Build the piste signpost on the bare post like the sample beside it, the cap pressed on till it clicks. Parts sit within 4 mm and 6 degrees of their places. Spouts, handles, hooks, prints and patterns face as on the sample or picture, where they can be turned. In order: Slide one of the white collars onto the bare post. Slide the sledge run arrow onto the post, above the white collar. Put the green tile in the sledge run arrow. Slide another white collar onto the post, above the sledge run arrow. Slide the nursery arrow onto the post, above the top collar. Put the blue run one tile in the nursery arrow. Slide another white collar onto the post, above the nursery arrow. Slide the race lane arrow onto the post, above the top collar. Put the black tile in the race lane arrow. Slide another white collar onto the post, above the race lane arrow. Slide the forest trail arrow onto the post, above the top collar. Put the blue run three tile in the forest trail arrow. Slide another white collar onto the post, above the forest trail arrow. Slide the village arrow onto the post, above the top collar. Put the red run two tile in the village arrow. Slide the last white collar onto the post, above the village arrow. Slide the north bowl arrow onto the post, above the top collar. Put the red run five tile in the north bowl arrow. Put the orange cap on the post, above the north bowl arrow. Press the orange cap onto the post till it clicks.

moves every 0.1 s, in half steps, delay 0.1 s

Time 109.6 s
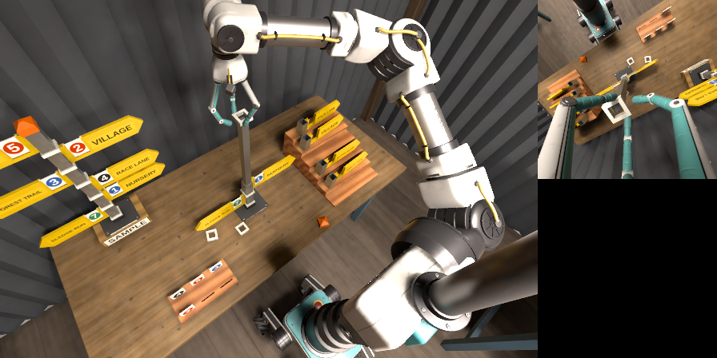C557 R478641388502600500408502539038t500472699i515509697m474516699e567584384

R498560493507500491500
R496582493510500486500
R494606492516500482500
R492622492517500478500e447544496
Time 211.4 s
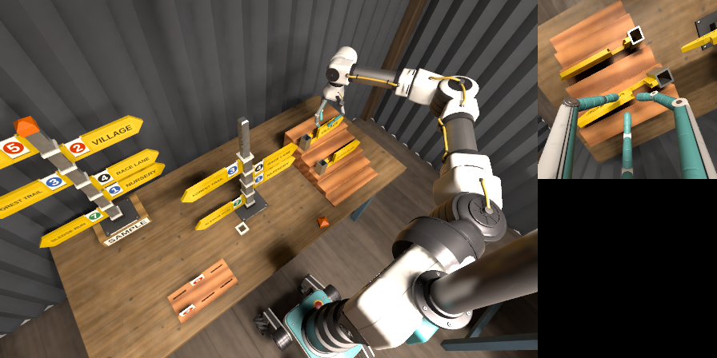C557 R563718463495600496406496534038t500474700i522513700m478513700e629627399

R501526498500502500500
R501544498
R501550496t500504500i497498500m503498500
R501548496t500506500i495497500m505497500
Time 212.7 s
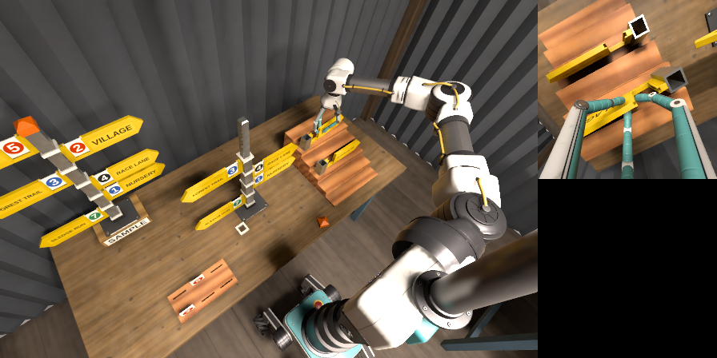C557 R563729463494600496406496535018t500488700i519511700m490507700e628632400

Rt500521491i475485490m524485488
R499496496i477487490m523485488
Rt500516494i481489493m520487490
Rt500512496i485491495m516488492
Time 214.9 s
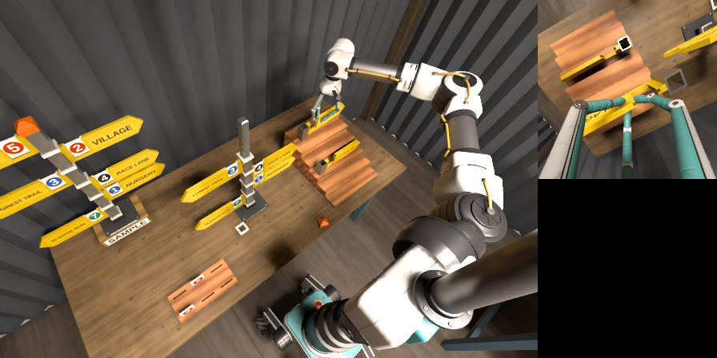C557 R554704457494600496406496535014t500490699i516510699m490506699e628621399

R434378438
R435378436
R437378435500502500500
R439378435
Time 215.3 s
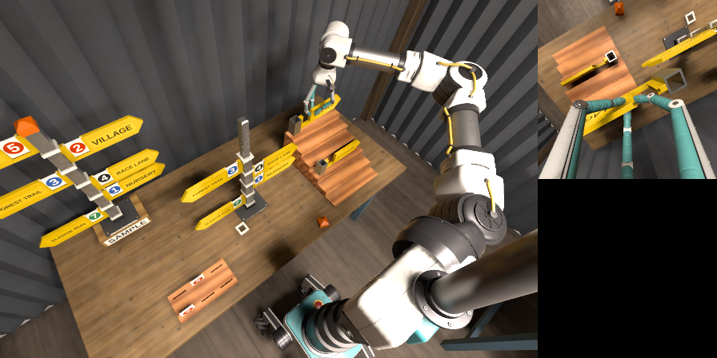C557 R544685448494600497407496536014t500490699i516510699m490506699e624614399

R437378435e461444497
R438380433498502499500
R438380433
R438380433t499518493m522482488
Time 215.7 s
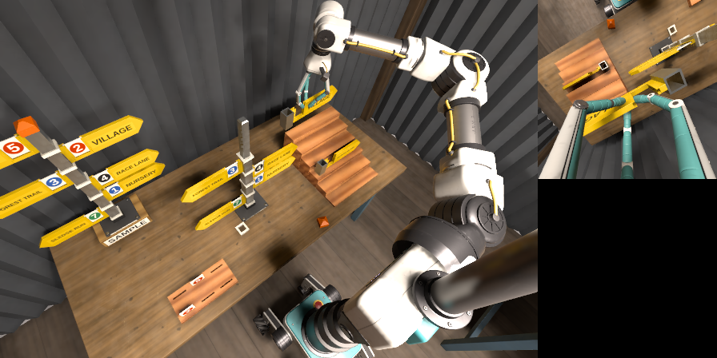C557 R534667438494600497407496537014t500490699i516510699m490506699e618605399

R436382432501502498500
R435382430
R433384429501502498500e440440483
R431384427e437438480
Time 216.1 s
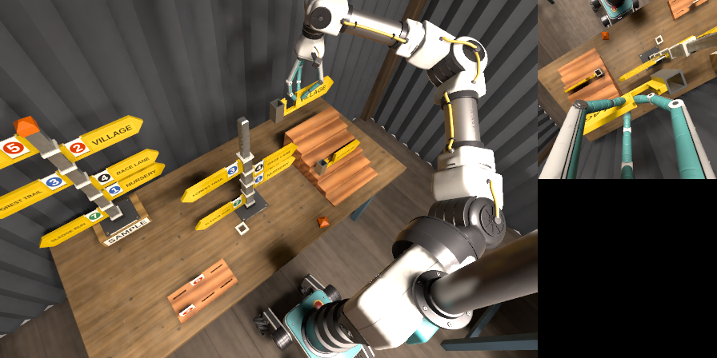C557 R524649428495600497407497537014t500490699i515510699m490505699e610596397

R431388427500502500500e434438477
R427392426500502500500e428440474
R426400425t499518493i481486492
R427408427500502500500
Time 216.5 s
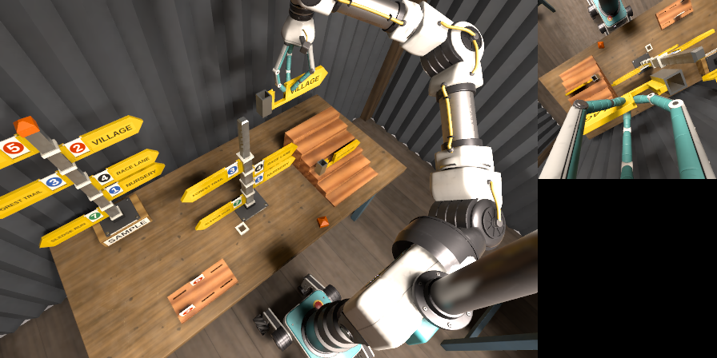C557 R513632417495600497408497538014t500490699i515510699m490505699e598586393

R432430433
R442452442
R458478459
R474498474
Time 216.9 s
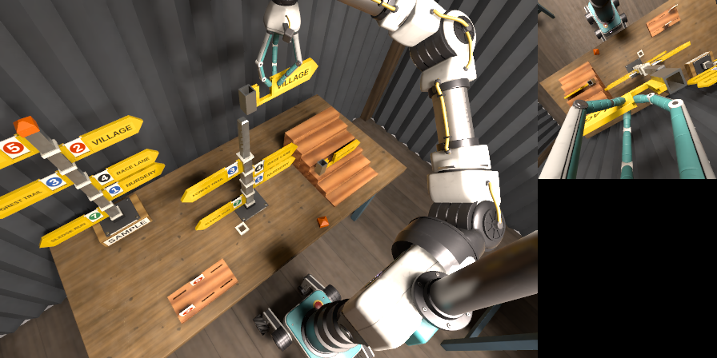C557 R503622408496600497408497539014t500489699i516509699m490505699e589581389

R488504484
Rt499519492i481488492
hold
R499498496t499519492m523482487
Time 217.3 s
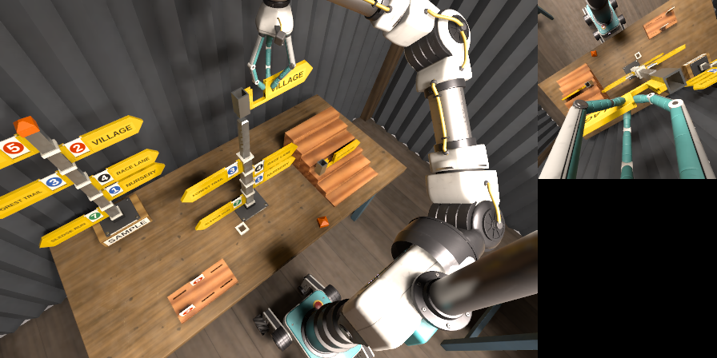C557 R500622406496600497408497539014t500490699i516509699m490505699e588581389

Rt499518493
hold
hold
hold
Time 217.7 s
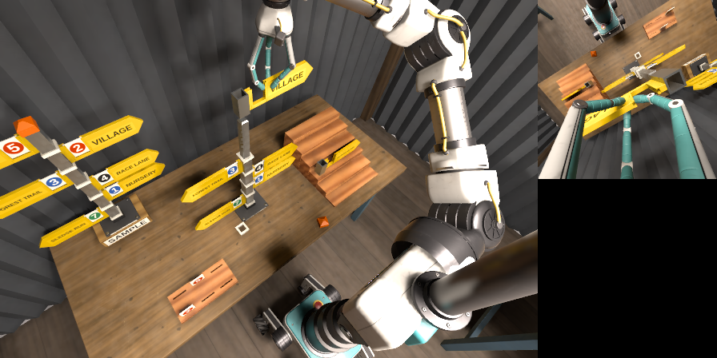C557 R500623406495600497408497539014t500489699i516509699m490505699e588581389

hold
R499498496
Rt499518493i482488492m522482488
Rt499518493i482488493
Rt499518493
Rt499518494i483488493m523482488
Rt499518494
Rt499518494
Rt499520492m523481487
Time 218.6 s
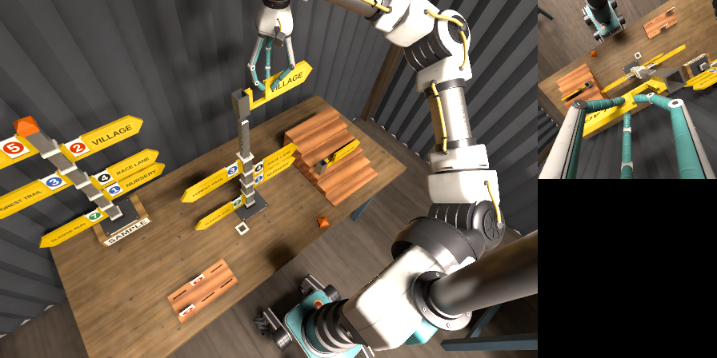C557 R500623406495600497408497539014t500489699i516509699m490505699e588581389

R502502494t499520492
R502512494498498499500t499519493
R502522494498496499500t499518493m522482488e509510507
R501530496t499518493
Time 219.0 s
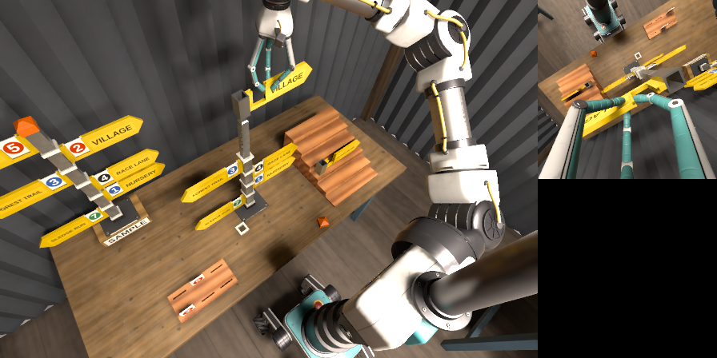C557 R500624405496600496408497538014t500489699i516509699m490505699e588582390

R499534496t499519493m523481487
R499534496t499519493
R499540496t499519493i483489493
R501550498t499519493m522481488
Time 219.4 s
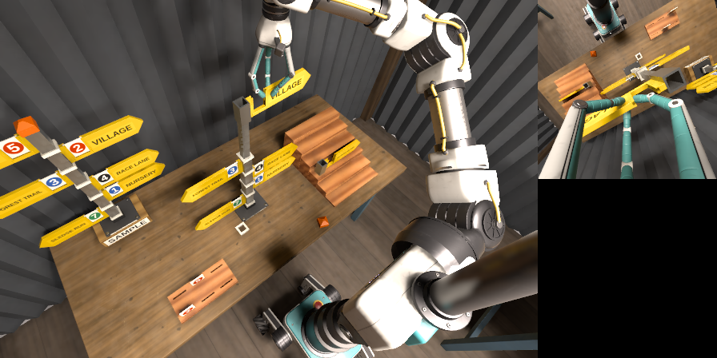C557 R500630405496600496407498538014t500489699i516509699m490505699e590584391

R501570498t499519493
R502592499t498519493m522482488e521542522
R501612498t498519493e522550525
R501624496t498519493i484489494e522552525
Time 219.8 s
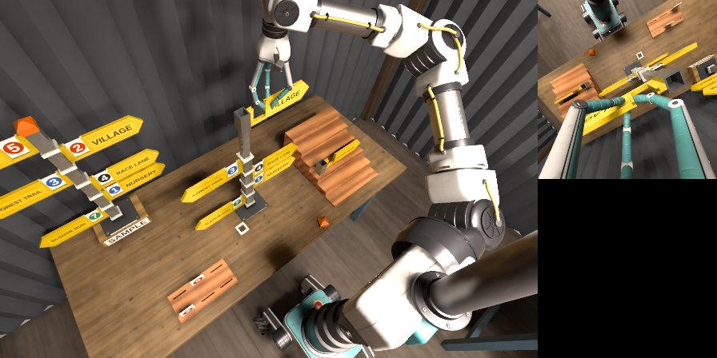C557 R501644405496600496407498538014t500489699i516509699m490505699e592590394

R501624496t498519493e518554524
R501616496t498518493
R501596496t498519493
R501574496t498519493m522481488
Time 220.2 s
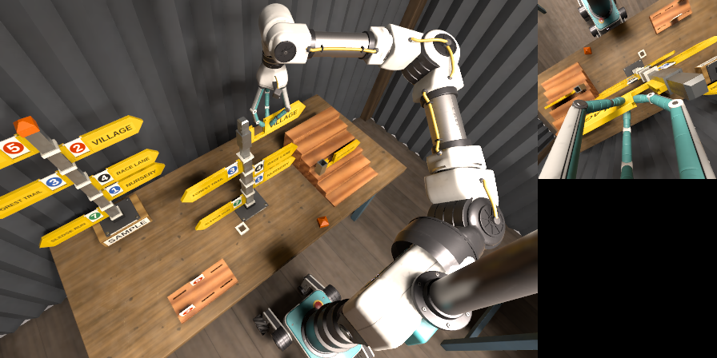C557 R501662406496600496407498538014t500489699i516509699m490505699e595598398

R499554496t498519493
R499536498t498519493
R499524496t498519493
Rt498519493
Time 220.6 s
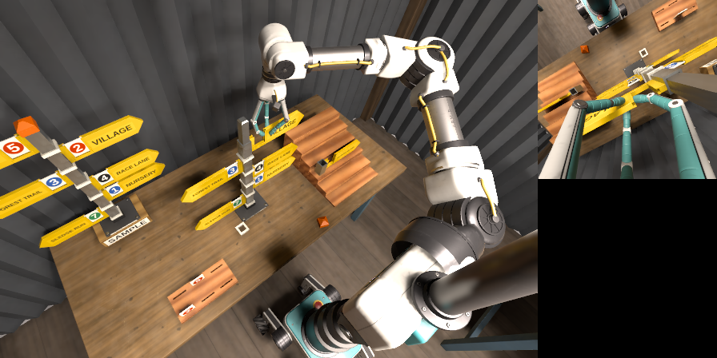C557 R501670405496600496407498538014t500489699i516509699m490505699e595602399

Rt498519493
Rt498519493
Rt498519493i485489494
Rt498519493
Rt498519493
R499500496t499510497i492494497m511490495
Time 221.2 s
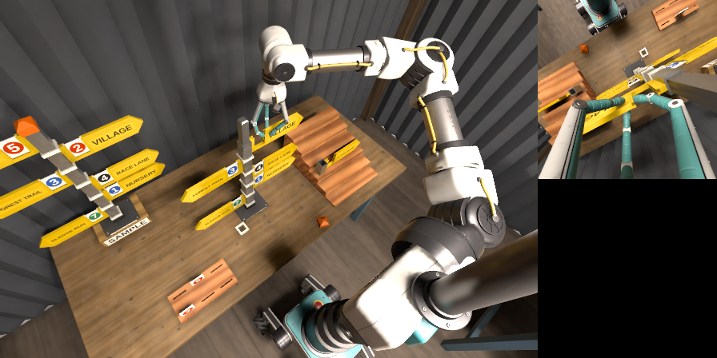C557 R501671405496600496407497538014t500489699i516509699m490505699e595602399

Rt500501500i500500501m500500501
Rt500499500i501500500m499500500
Rt500498500i502501500m499501500
Rt500498499m499500499
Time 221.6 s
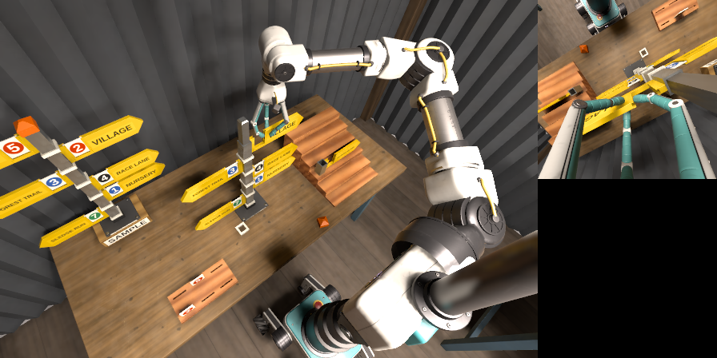C557 R501671405496600496407497538018t500487699i517510699m488506700e595602399

R501498498t500498500i502501500m498501500
Rt500491500i506504500m492505500
Ri505503500m492505500
Ri503501500
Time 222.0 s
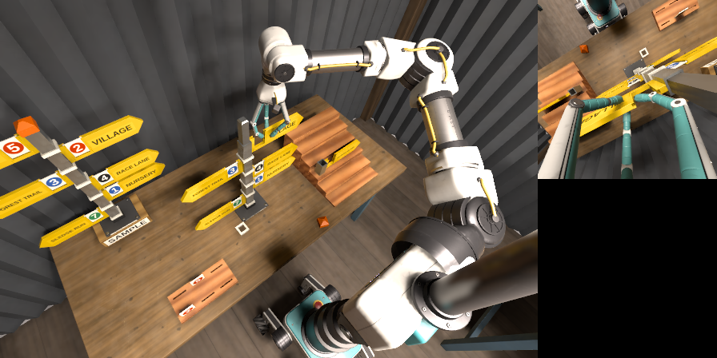C557 R501671405496600496407498538032t500479699i522513699m481510699e595602399

Rt500498500i499499500m498502500
Ri498499500
hold
R499488498
R499474498
R502456494
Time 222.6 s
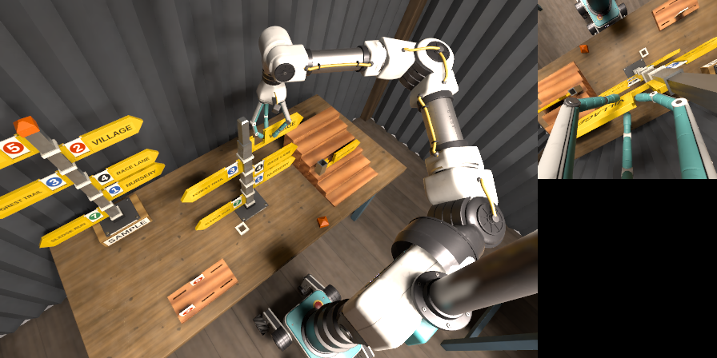C557 R501671406496600496407498538034t500477699i521512699m480512699e595602399

R505444491e504476493
R513446477e517474492
R523460455499498502500e531478494
R525488426499494504500t500504500i497498500m504498500
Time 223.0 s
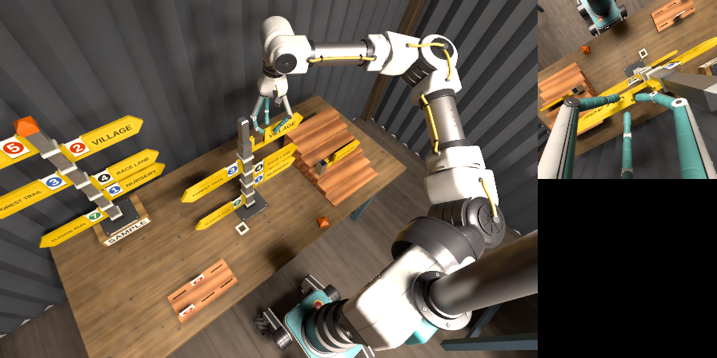C557 R502663404495600496407497538034t500477699i521512699m480512699e597598398

R520518400499492504500
R504544381499490504500t500504500i497498500m504498500
R486560373499488504500t500503500i497498500m503498500
R470570371498486506500t500503499i497498499m504498499e474518505
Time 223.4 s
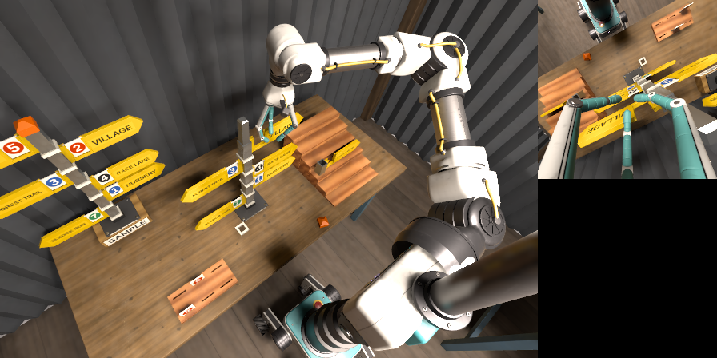C557 R504666390493600496406495534026t500481699i518510699m484510699e600598398

R457576374498484506500t500508498i490494497m511494497e455518504
R449578378498484508500t500500501i500500501m501500500
R442578382498484508500t500503499i496498499m504497499
R437580385498486506500t500496501i504503502m494503502
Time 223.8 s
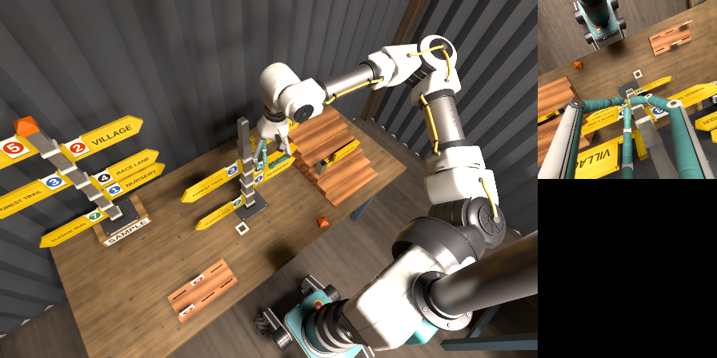C557 R498678371491599495404492526014t500486699i512507698m490506698e591601398

R434578388498486506500
R429578389498486506500e404536487
R427578390498486508500e401540483
R425578392498486508500e402542479
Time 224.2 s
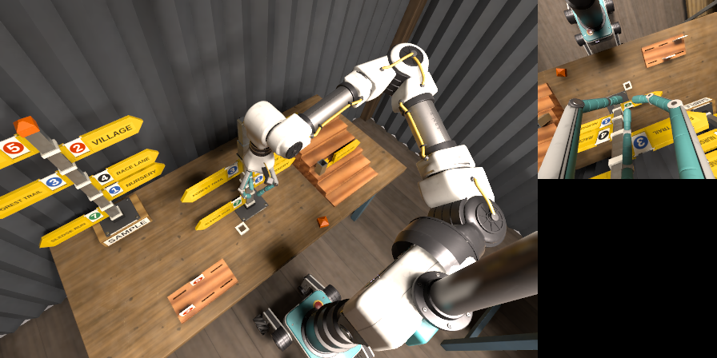C557 R487690353489599493402490519021t500483699i515509699m485508699e575606396

R424576393498486508500
R422576395498486506500
R420574394498486506500
R419576396498486506500
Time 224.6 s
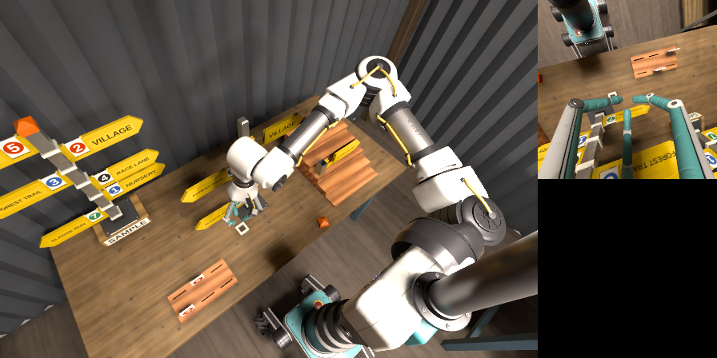C557 R475702337486599491401487511021t500483699i515509699m485508699e558614391

R420576394498486506500e401556447
R419574396498486508500e403552439
R419574396498486508500
R419574396500486508500
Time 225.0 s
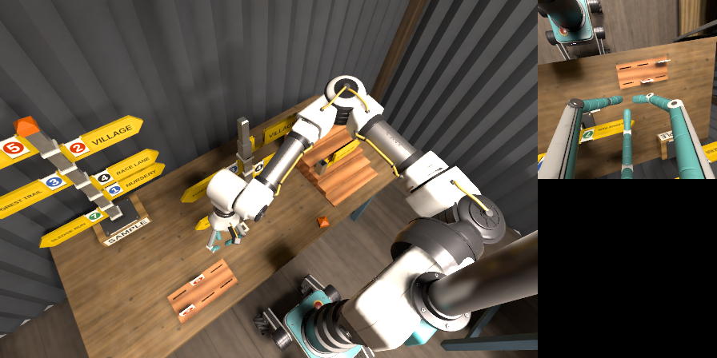C557 R462714321484598489401485504021t500483699i515509699m485508699e542622382

R420572394500488506500
R420572394498488506500
R420572392498488506500
R422574393498488506500e430562408
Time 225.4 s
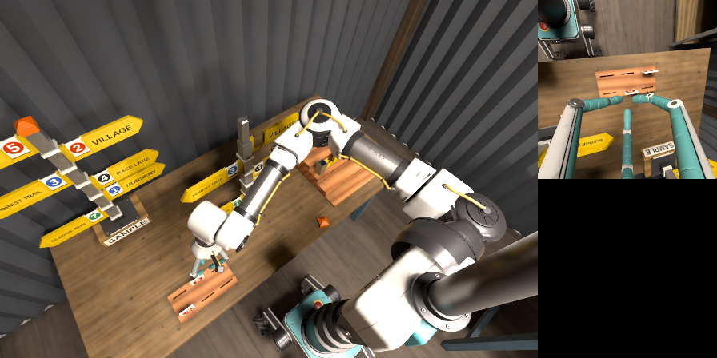C557 R449726305483598488402482497021t500483699i515509699m485508699e528632369

R426574392498488508500e434560402
R437572399498490506500
R450568413498492506500e464576421
R466560434e479578440
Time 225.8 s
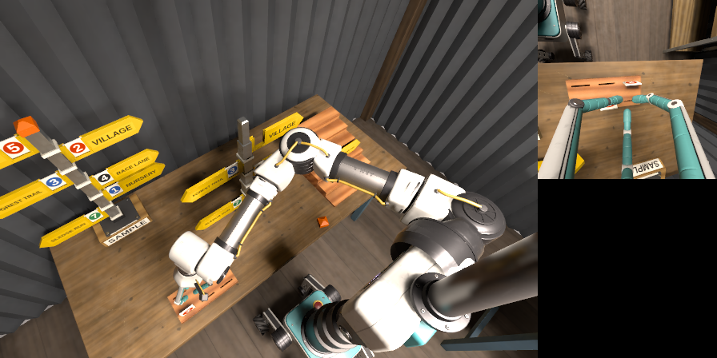C557 R438738289481597485402480491021t500483699i515509699m485508699e519642354

R481548457499498504500e494566463
R492534477
hold
hold
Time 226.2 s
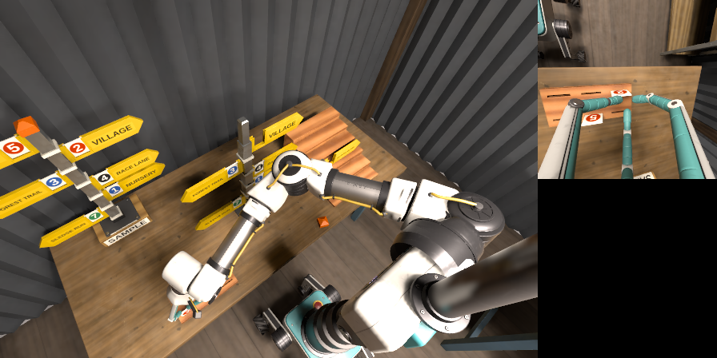C557 R434745282480597485403478490021t500483699i515509699m485508699e518650349

hold
hold
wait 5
R501498502
R503498503
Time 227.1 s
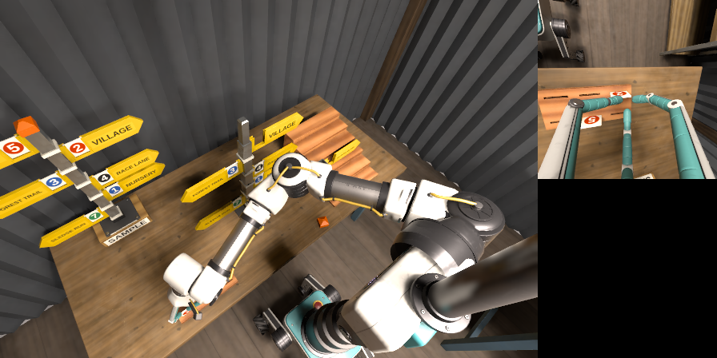C557 R434746282479597485403478490021t500483699i515509699m485508699e518650349

hold
hold
hold
hold
R501514498
